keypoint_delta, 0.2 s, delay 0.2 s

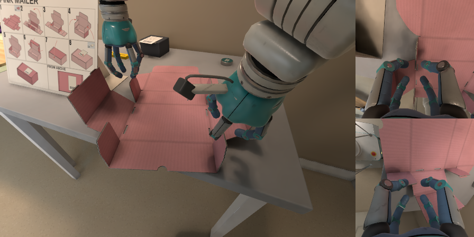R 96 196 196, 0 93 37, 71 -26 66, 38, tips 0 -26 123, 25 0 123, 0 25 123, -26 0 123. L -146 191 402, -1 100 -3, 71 3 70, 38, tips 0 26 123, 26 0 123, 0 -25 123, -25 0 123. Base. Head 2 44. Camera 1097, 0 69 72, 100 0 0

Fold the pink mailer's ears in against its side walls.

R497538498509495514496498500t500505499i492500497m500492498r507500498 L499537506493501482508499497t500494498i493500498m500507497r509500497 B500500500
